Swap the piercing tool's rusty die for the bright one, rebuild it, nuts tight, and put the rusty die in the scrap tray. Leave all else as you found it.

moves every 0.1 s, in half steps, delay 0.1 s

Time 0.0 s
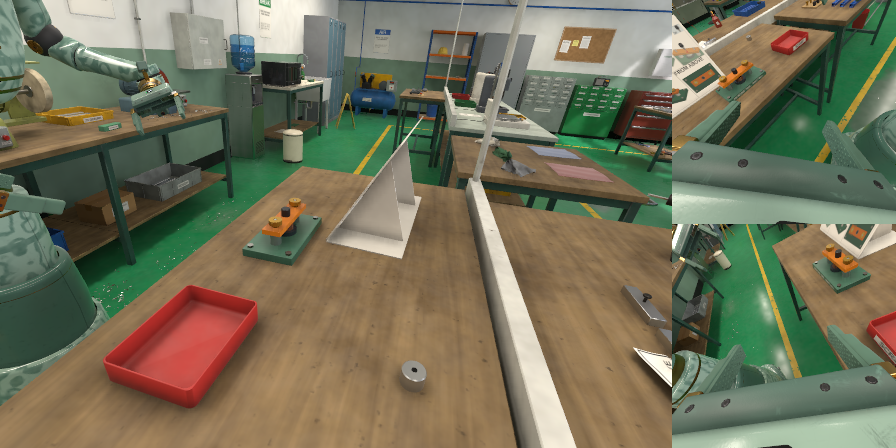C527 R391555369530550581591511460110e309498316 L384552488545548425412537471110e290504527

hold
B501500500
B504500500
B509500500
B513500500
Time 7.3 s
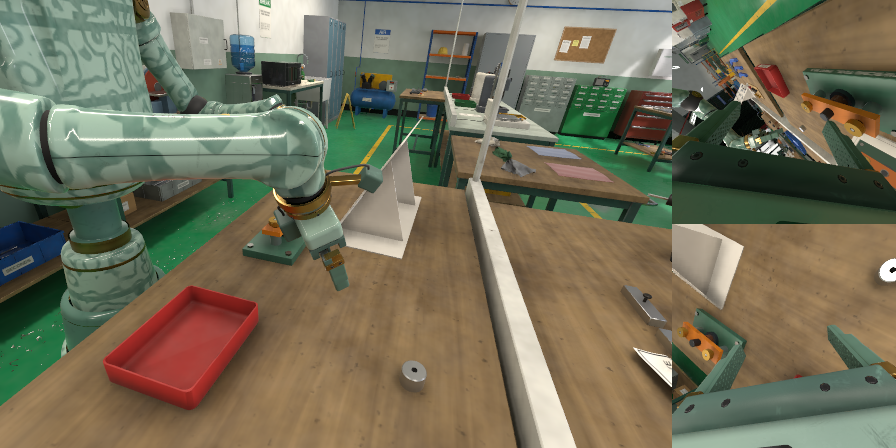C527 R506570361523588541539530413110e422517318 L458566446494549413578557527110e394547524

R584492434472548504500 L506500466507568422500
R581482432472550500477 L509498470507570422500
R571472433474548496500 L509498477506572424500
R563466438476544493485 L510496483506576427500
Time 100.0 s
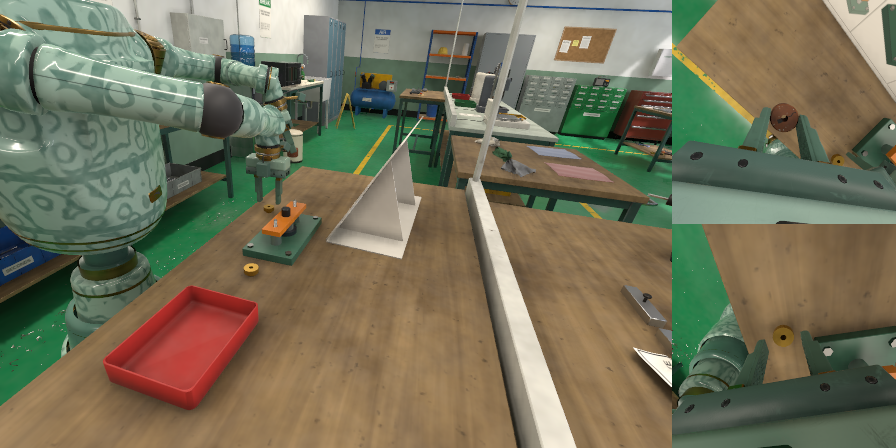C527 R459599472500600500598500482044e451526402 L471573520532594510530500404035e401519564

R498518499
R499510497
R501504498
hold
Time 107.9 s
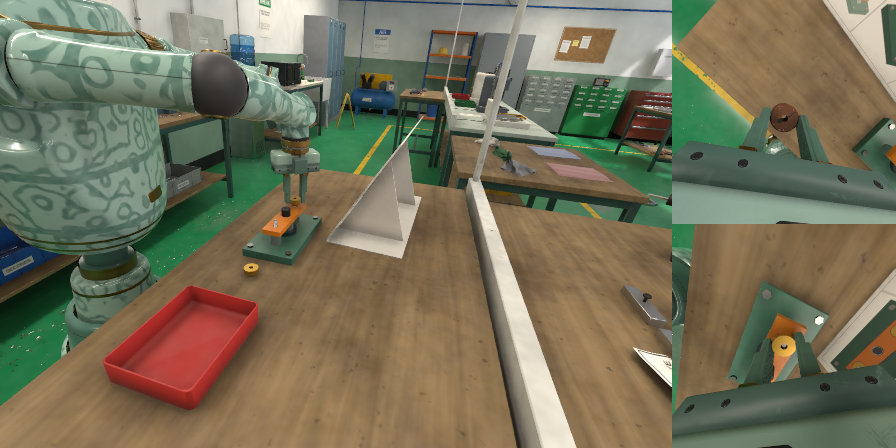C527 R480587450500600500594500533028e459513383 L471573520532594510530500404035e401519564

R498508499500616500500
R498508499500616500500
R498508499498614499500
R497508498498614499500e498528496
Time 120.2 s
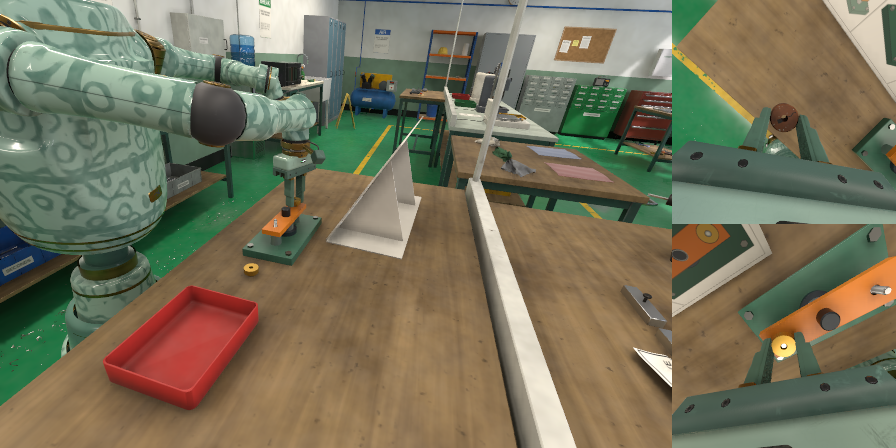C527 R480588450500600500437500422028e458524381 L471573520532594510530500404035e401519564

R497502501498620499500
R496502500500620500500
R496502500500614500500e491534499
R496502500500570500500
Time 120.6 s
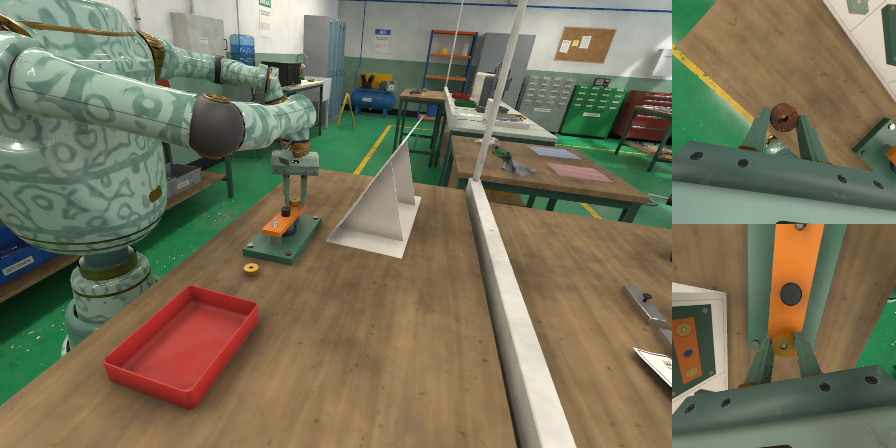C527 R481588450500600500400500501028e457528381 L471573520532594510530500404035e401519564

R496502500500518500510
R496502500500454500509
R498500499500404500500
R501498498502384501500
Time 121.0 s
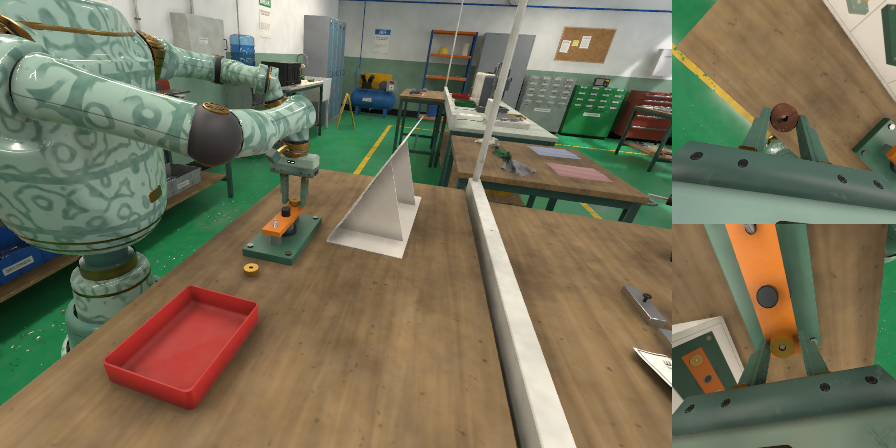C527 R480588450500600500402500517037e456530381 L471573520532594510530500404035e401519564

R501498498502380501500
R500498500502380501500
R498498499500380500500
R498498499500380500500
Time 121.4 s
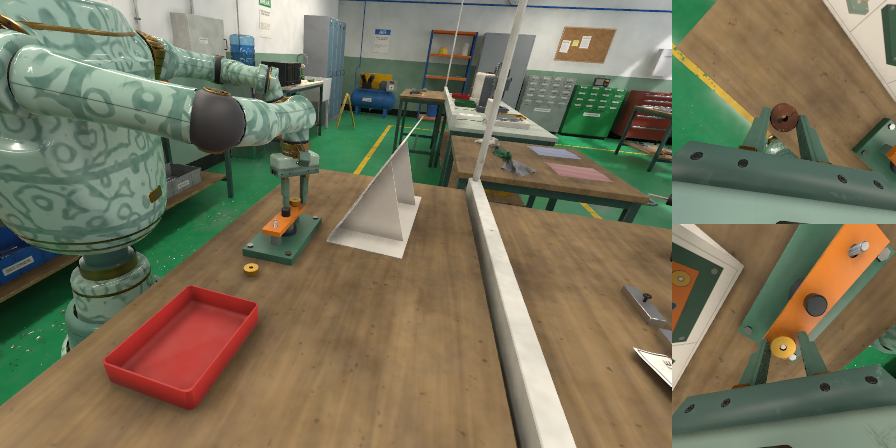C527 R480588450500600500424500435037e457525381 L471573520532594510530500404035e401519564

R500498500501382503500
R500498500501380503500
R500498500500380500500
R498498499500378500500
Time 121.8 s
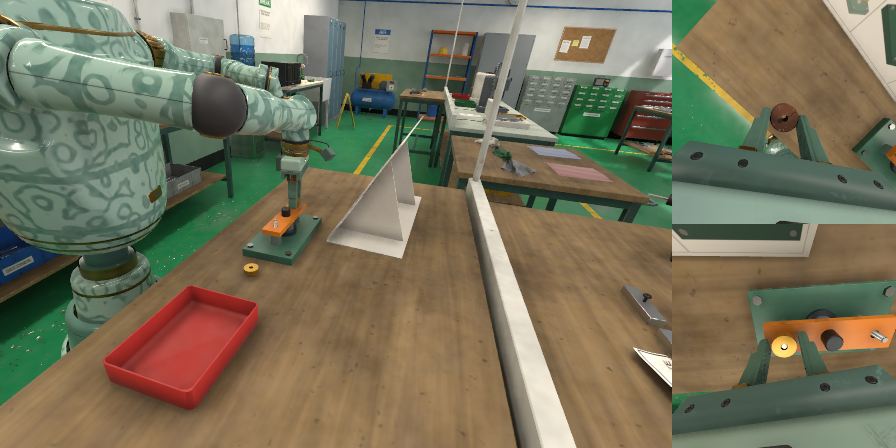C527 R480588450499600500503500400037e458519382 L471573520532594510530500404035e401519564

R498498499502380501500
R500498500502382501500e501490498
R500498500502380501500
R500498500500380500500
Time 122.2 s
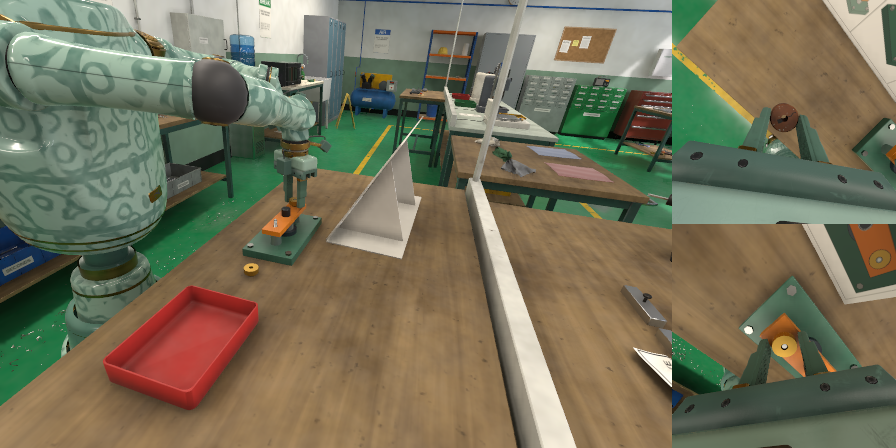C527 R480588450500600500581500441037e459516382 L471573520532594510530500404035e401519564

R498498499500380500500
R498500499501380503500
R500498500501380503500
R500498500500380500500
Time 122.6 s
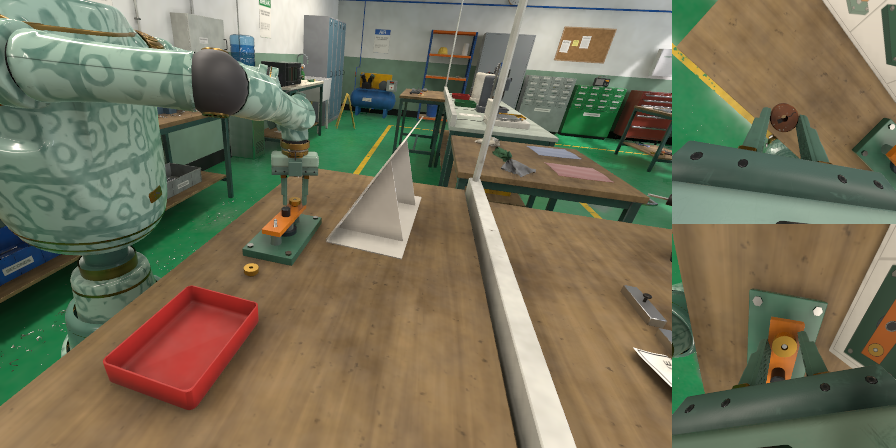C527 R480588450500600500597500526037e459512383 L471573520532594510530500404035e401519564

R498498499500380500500
R498498499502380501500
R498500499501380503500
R500500500500380500500
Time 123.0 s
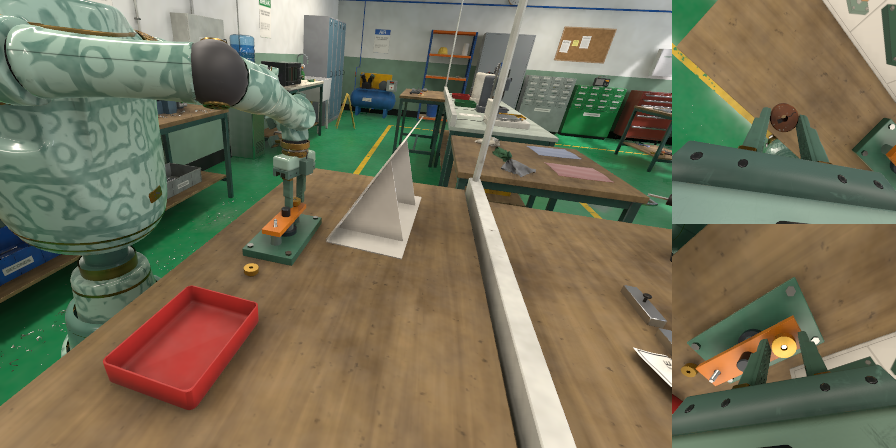C527 R480588450500600500540500592037e459509384 L471573520532594510530500404035e401519564

R500498500500388500500
R500498500500428500500
hold
hold
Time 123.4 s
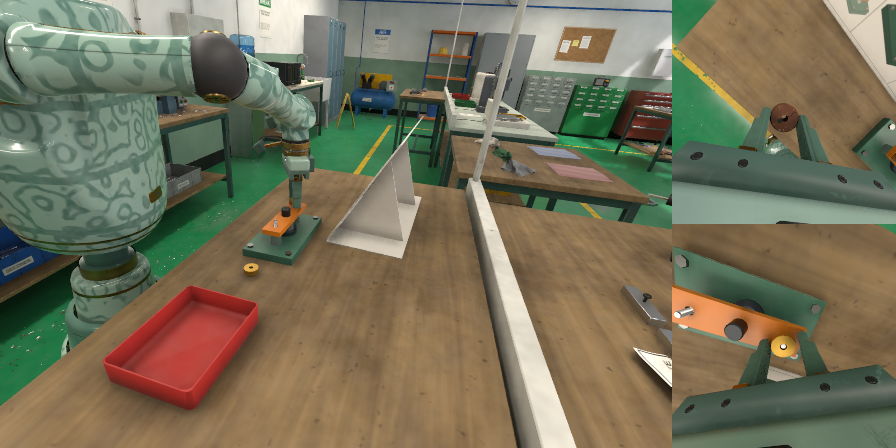C527 R480588450500600500467500594037e458507385 L471573520532594510530500404035e401519564

R498498499500500500500
hold
R498498499500508500482
R498500499500550500500
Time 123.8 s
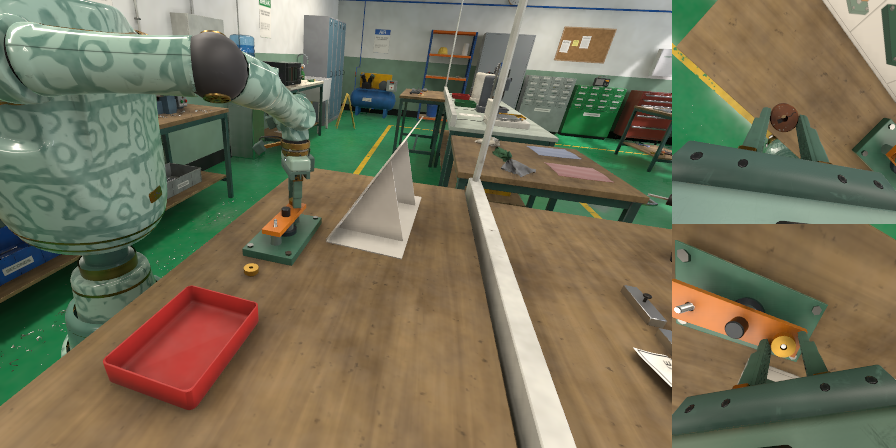C527 R480588450500600500466500594037e458507385 L471573520532594510530500404035e401519564

R498500499500596500500e501516494
R498500499500616500500
R498500499498620499500
R498500499498622499500
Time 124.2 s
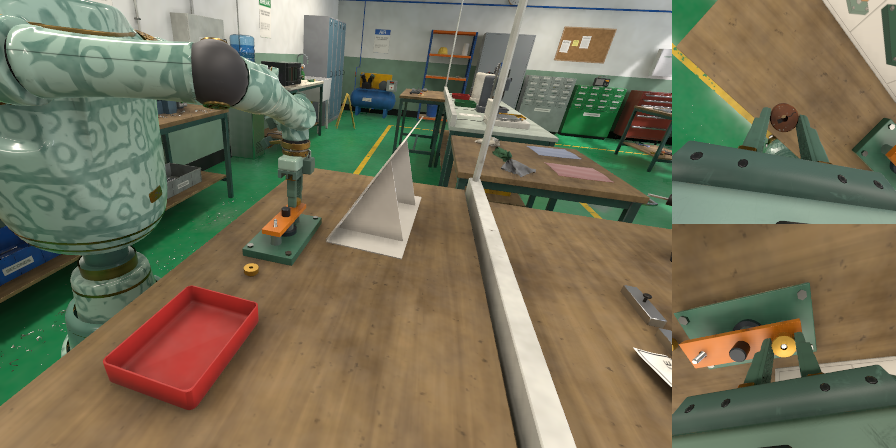C527 R480588450500600500533500594028e459509384 L471573520532594510530500404035e401519564

R498500499500620500500
R498500499500620500500
R498500499498618499500
R498500499498620499500
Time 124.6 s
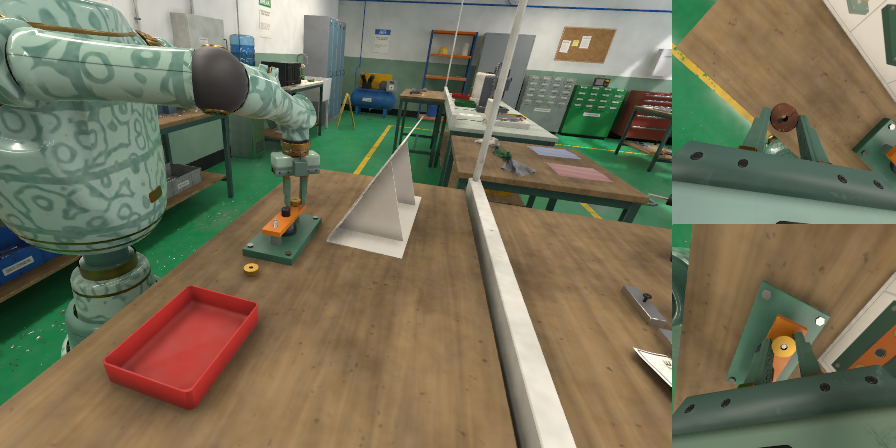C527 R480588450500600500595500533028e459512383 L471573520532594510530500404035e401519564

R498500499499620497500
R498500499499622497500
R498500499501622498500e500524496
R497500501501620498500
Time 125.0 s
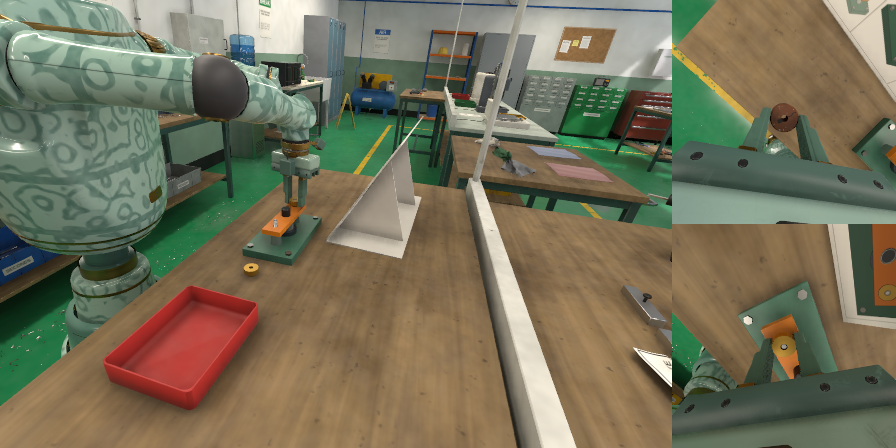C527 R480588450500600500584500446028e459514383 L471573520532594510530500404035e401519564

R497502501498620499500
R497502501498620499500
R497502501498620499500
R498502499498620499500
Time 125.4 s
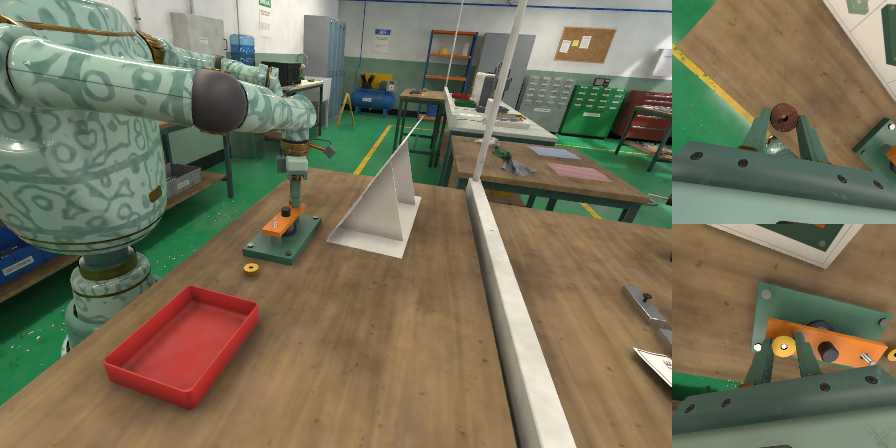C527 R480588450500600500511500401028e458519382 L471573520532594510530500404035e401519564

R497502501498622499500
R497502501498620499500
R497502501498620499500e494530499
R497502501500620500500
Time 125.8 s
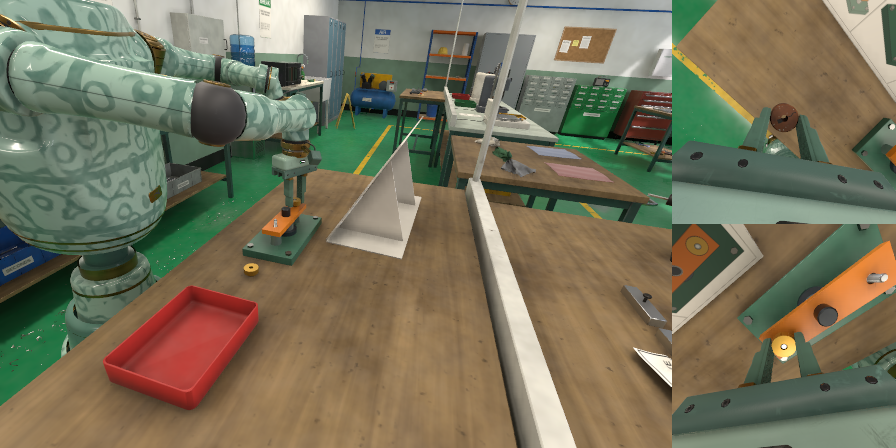C527 R481588450500600500429500430028e458523381 L471573520532594510530500404035e401519564

R497502501500620500500
R496502500500620500500
R496502500500612500500
R496502500500568500500
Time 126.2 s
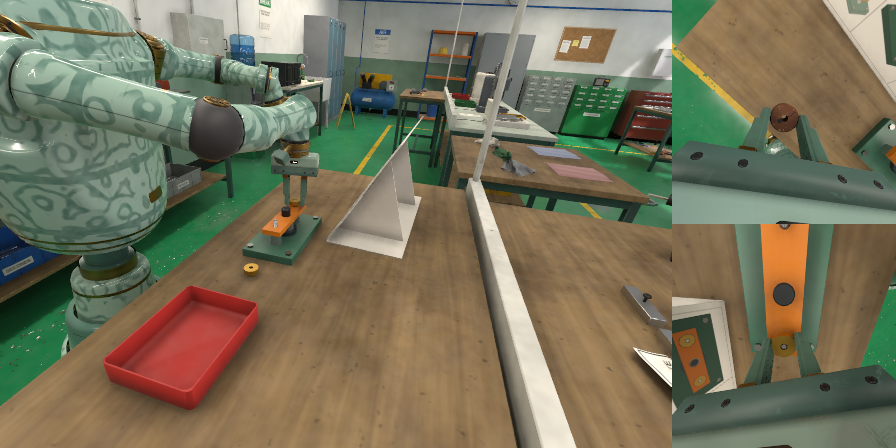C527 R481588450500600500401500512028e457529381 L471573520532594510530500404035e401519564

R497502501500516500510
R497502501500458500509
R497500501500412500500
R500498500500390500500
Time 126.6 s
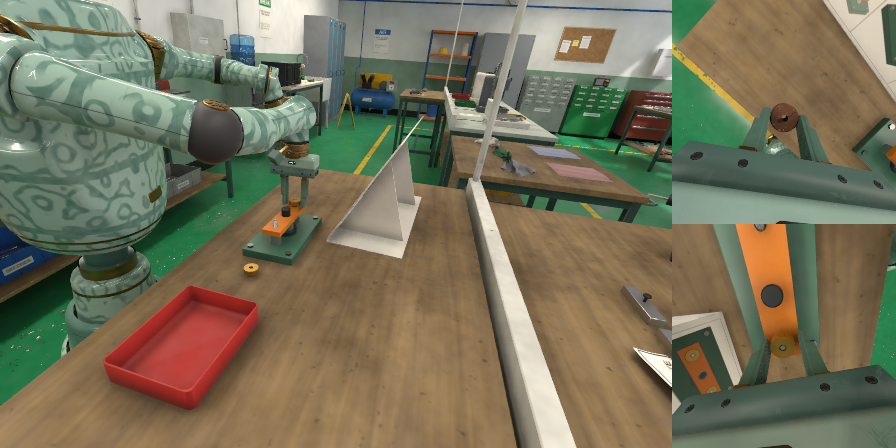C527 R480588450500600500400500509037e456530381 L471573520532594510530500404035e401519564

R500498500502386501500
R498498499502388501500
R498498499502388501500
R500498500500386500500
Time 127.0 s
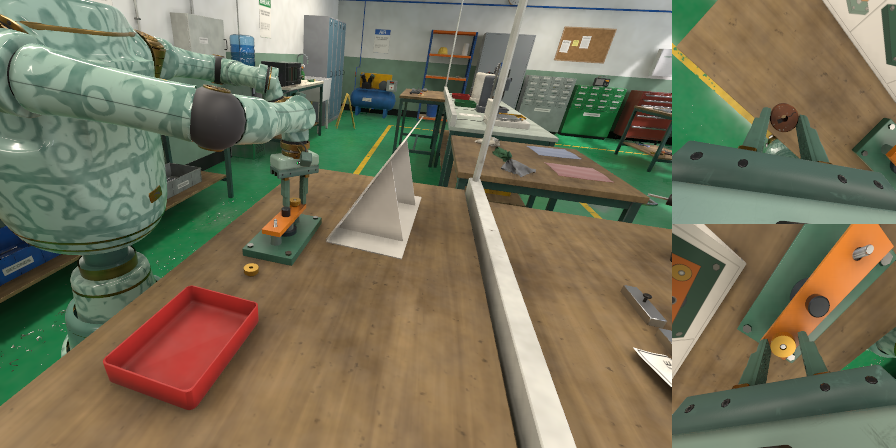C527 R480588450500600500427500432037e458525381 L471573520532594510530500404035e401519564

R500498500500386500500
R498498499499386502500
R498498499501388503500e502488501
R501498498502388501500
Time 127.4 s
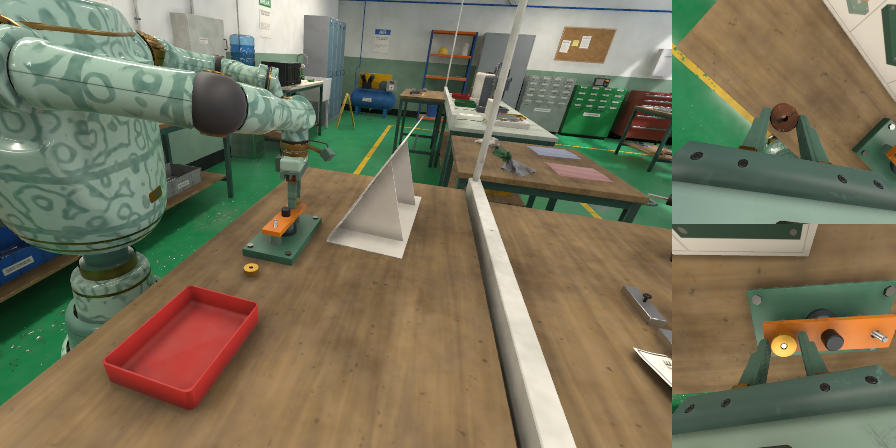C527 R480588450500600499503499400037e458520382 L471573520532594510530500404035e401519564

R501500498502388501500
R500498500500388500500
R500498500500386500500
R498498499502386501500
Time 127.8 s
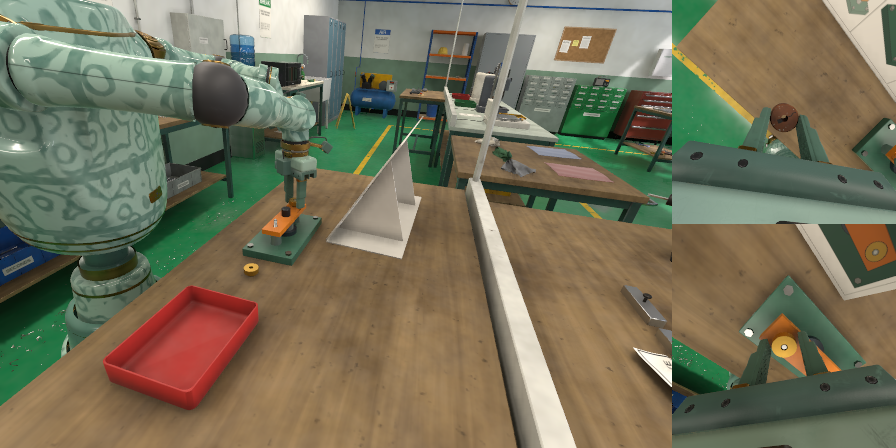C527 R480588450500600500576500435037e459516382 L471573520532594510530500404035e401519564

R498498499502386501500
R498498499500388500500
R500498500499388502500
R499498502501386503500
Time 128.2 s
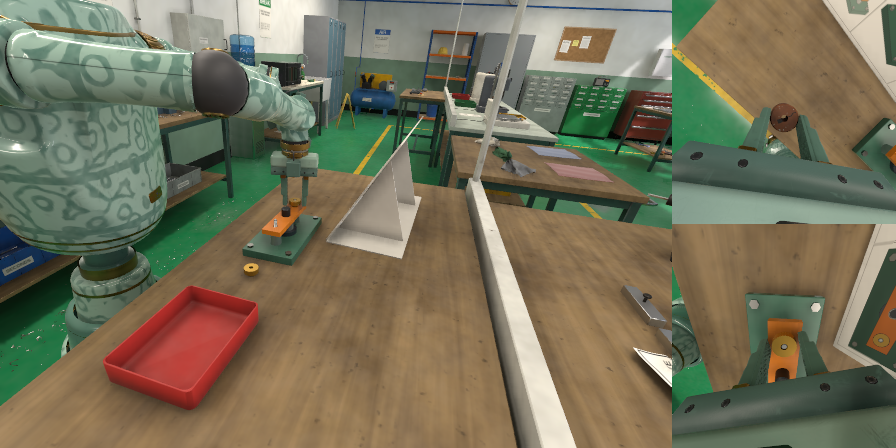C527 R480588449500600500599500513037e459513383 L471573520532594510530500404035e401519564

R500500500502386501500
R498498499500390500500
R498498499500388500500
R500498500499388502500
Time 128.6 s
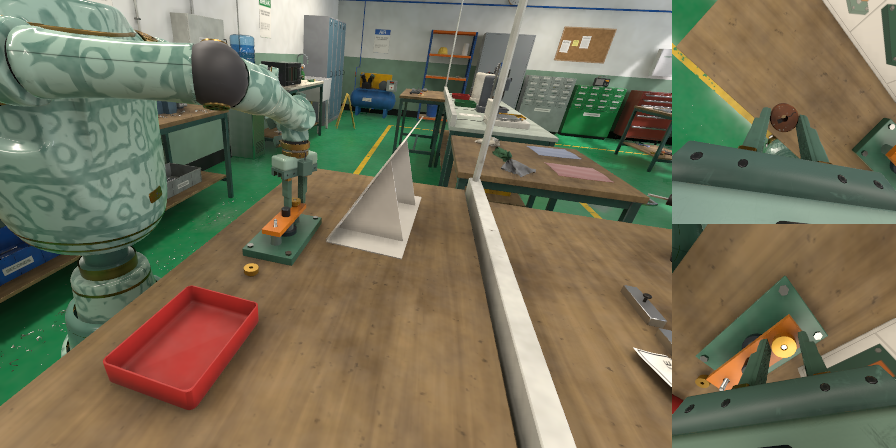C527 R480588450500600500556500583037e459510384 L471573520532594510530500404035e401519564

R500500500499394502500
R498500499502434501500
R498498499500484500482
R498498499500542500500
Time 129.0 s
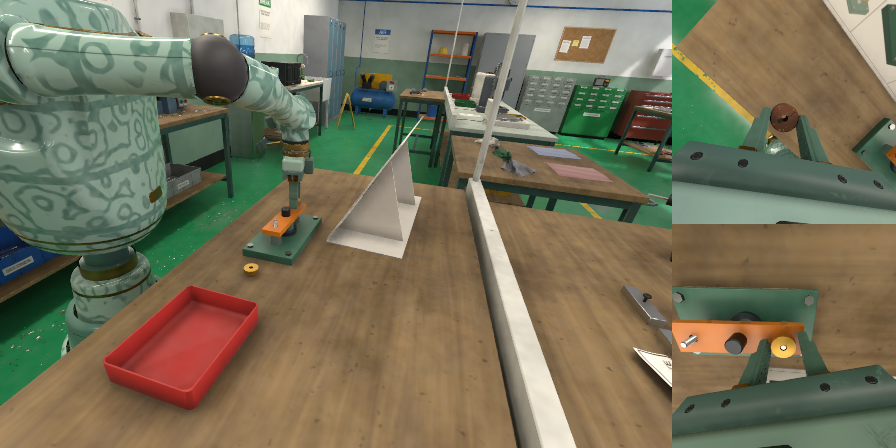C527 R480588450500600500499500600037e458508385 L471573520532594510530500404035e401519564

R500500500500588500500e500514496
R500500500500610500500
R498500499498614499500
R498500499498614499500
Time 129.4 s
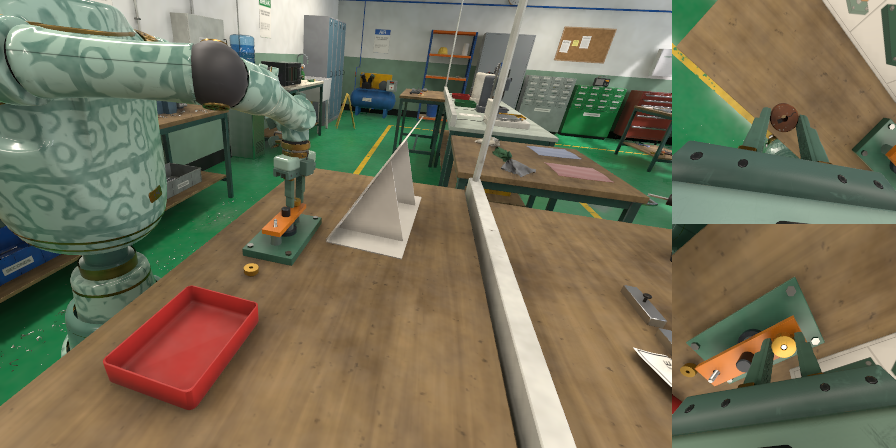C527 R480588450500600500559500581029e458510384 L471573520532594510530500404035e401519564

R498500499498612499500
R498500499501612498500
R498500499501614498500
R498500499498612499500e499520497
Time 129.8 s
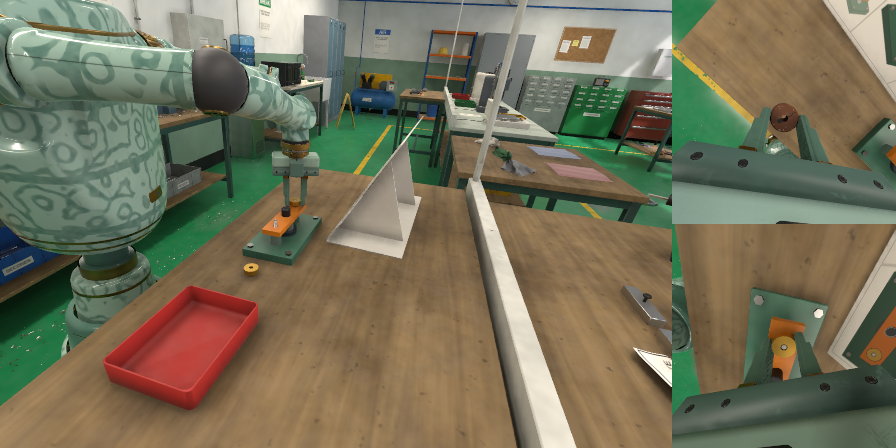C527 R480588450500600500600500509029e459512383 L471573520532594510530500404035e401519564

R498500499498612499500
R498500499499612497500
R498500499499614497500
R498500499498614499500
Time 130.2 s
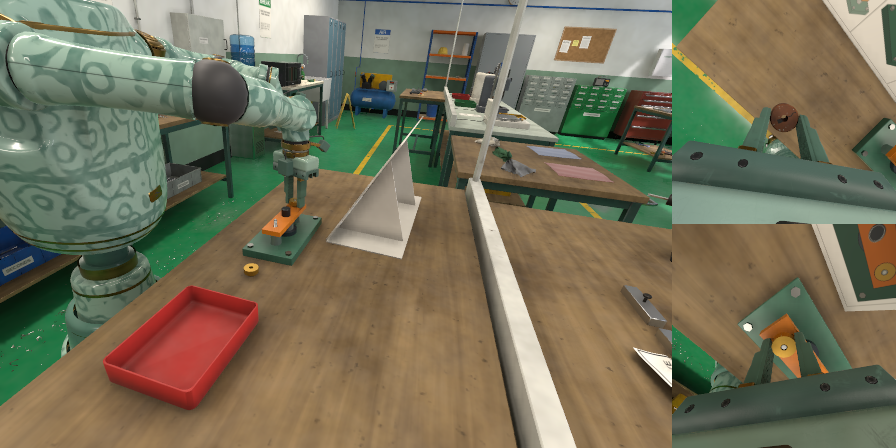C527 R480588450500600500573500432029e459516382 L471573520532594510530500404035e401519564

R497500501498612499500
R497500501498614499500
R497500501498614499500
R496500500498612499500
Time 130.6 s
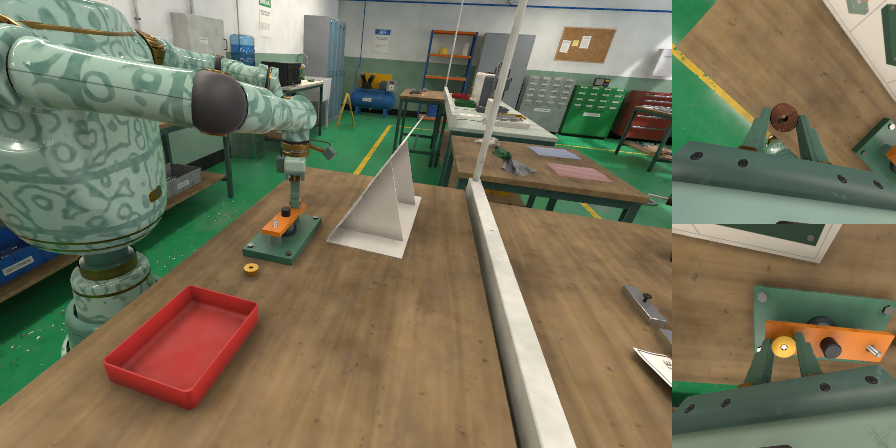C527 R481588450500600500497500400028e458519381 L471573520532594510530500404035e401519564

R496500500498612499500
R496500500498612499500e496528500
R496500500500610500500
R497500501500612500500
